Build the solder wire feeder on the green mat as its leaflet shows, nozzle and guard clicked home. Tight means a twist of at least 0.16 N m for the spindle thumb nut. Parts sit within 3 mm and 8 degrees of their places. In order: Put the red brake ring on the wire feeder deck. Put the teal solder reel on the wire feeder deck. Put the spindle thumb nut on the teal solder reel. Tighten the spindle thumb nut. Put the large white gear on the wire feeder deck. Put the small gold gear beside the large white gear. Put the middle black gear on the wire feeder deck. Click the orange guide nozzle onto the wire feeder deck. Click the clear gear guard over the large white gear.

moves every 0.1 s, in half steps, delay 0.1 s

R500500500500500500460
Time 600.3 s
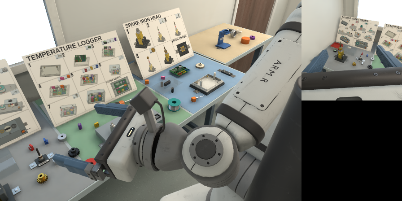C537 R466575320411519541539486591110e583524349

R489508508498502498460
R472526522495504493460
R457550542490508484461
R447572559485514478500
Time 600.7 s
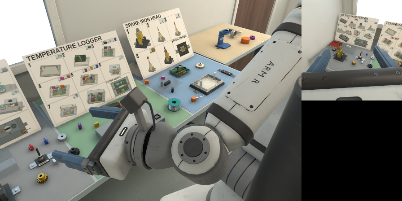C537 R462579323413523542541487591093e582523346

R445592571480520471500
R451608576473524464500
R471618577467526461500
R495624574465528461500
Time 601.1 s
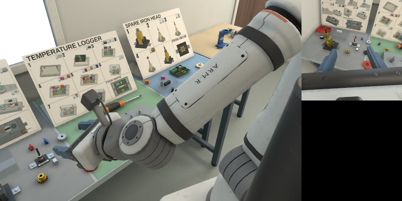C537 R452599338428549548551492585068e571519332

R514630569465528463500
R525632564464526467500
R522626558468522473500
R509614552475518478500
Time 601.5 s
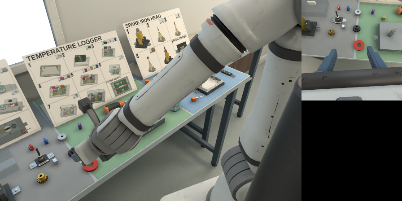C537 R455626352452576544566498575068e553518327

R494592542484512486500
R485568530
R489540517498502500500
R495516505
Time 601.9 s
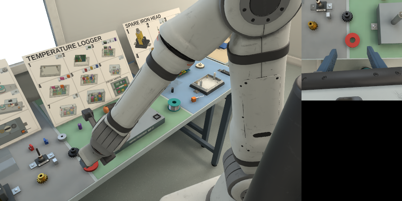C537 R454644360462584538571500571068e534520330

R500502502500500500500
hold
R500498500
hold
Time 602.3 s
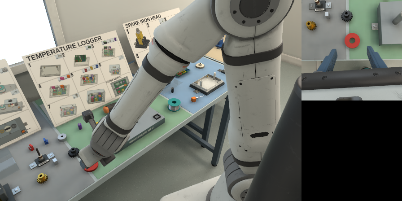C537 R453645360462584538571500571068e531521330

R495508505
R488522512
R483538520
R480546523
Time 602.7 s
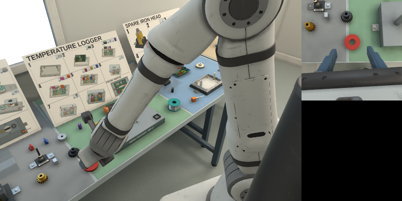C537 R452648362462584538571500571068e528522331

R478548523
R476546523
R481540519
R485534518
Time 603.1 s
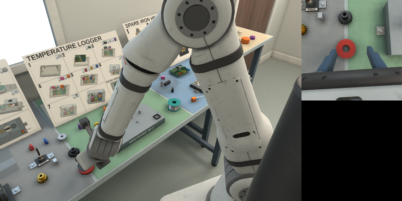C537 R447657367462584538571500571068e516526335

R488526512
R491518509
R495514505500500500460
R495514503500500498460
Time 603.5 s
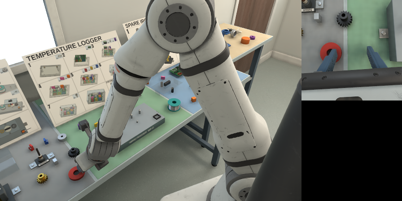C537 R445661369461584538571501571068e510529337

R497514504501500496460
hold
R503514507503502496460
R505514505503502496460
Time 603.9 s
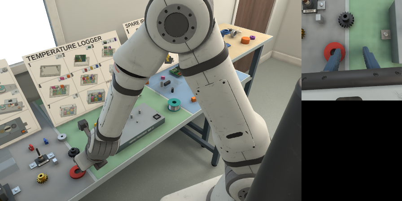C537 R444661369460584537570502571045e510529337

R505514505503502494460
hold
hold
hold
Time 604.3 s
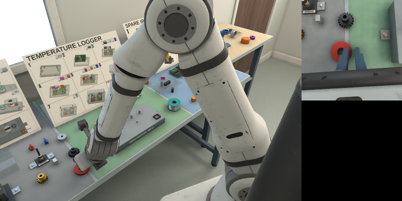C537 R444661369461584538571501571009e509530337

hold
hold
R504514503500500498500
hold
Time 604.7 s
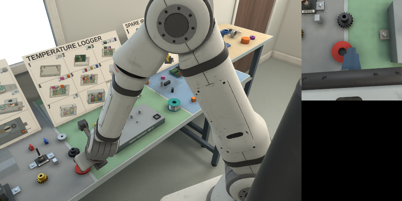C537 R444661369461584538571501571000e509530337

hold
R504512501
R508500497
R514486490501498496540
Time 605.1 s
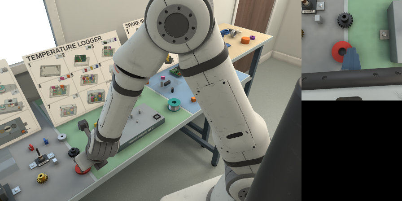C537 R445661369461584538571501571000e510530337

R509474481500496498540
R500470476500496500540
R487482476500498500540
R479494481500498498540
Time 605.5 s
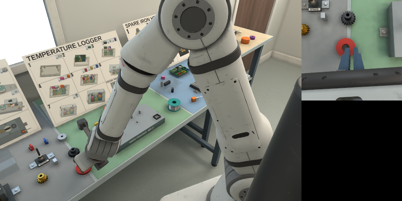C537 R446656365461584538569500572011e514527335

R484500488500498498540
R495500495500500500540
R500500500500500502534
R500500500
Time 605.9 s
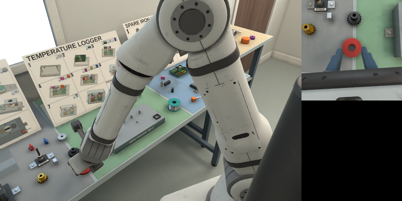C537 R443656363461584538569499573047e514527333

hold
hold
R493512507
R486524512
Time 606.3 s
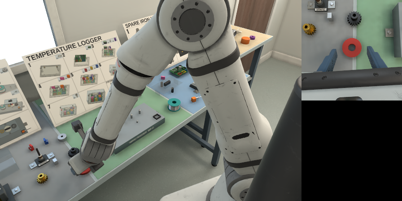C537 R443656363461584537569500573068e514527334

R484528514
R488524512
R493518509
R493512505
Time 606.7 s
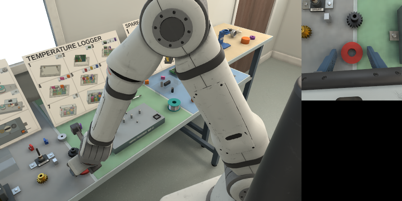C537 R440662366461584537569500573068e508530336

R498506502
hold
hold
R500500500500500500460
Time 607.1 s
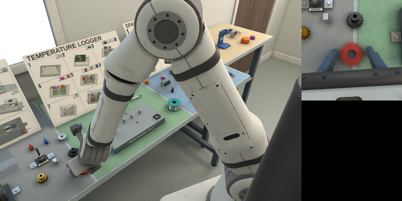C537 R440663367461584537569500573068e506531336

R500500500500500500460
R500500500500500500460
R500500500500500500460
R500500500500500500460
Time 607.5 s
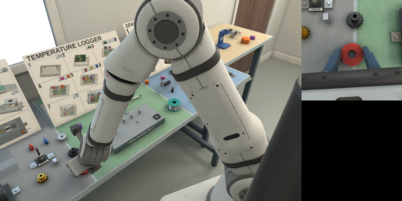C537 R440663367461584537569500573050e506531336

R500500500500500500490
R500500500500500500490
R500500500500500500490
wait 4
R500476500
R500450502500502500500
R508422513500506500500
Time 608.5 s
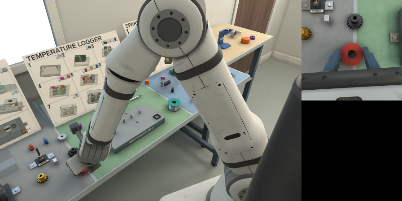C537 R439660367461584537569500573049e507531336

R518412529500512500500
R534416556500520500500
R549428580500526498500
R559444596500528498500
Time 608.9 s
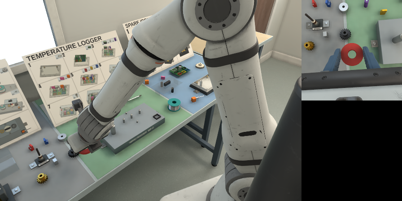C537 R445643375465584541576500565049e522524335

R562454598500528500500
R557466591502526500500
R551476580502520498500
R536492560502512498500
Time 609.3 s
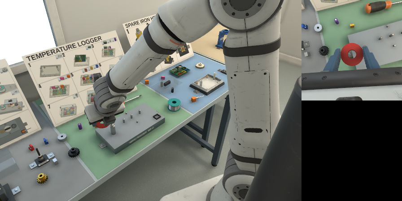C537 R457634394473584547587500550049e533521337

R525506538500506500500
R512518518
R505520507
R500512500
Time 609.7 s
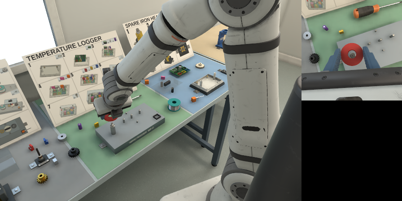C537 R461636401475584548589500546049e534521339

hold
hold
hold
R500510498
R501520496
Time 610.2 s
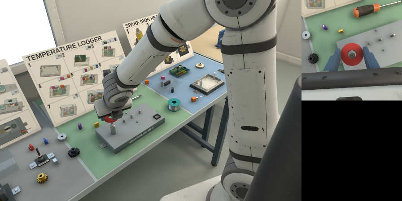C537 R461637401475584548589500546049e533521340

R501526496500500498500
R500524498
R502524498
R502526498
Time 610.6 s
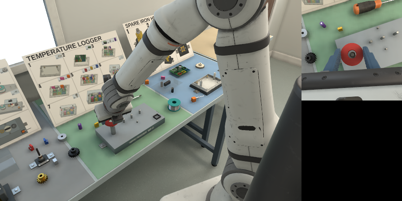C537 R461641400476584548589499546049e530522342

R500526500
R498524500
R500524500
R500524500
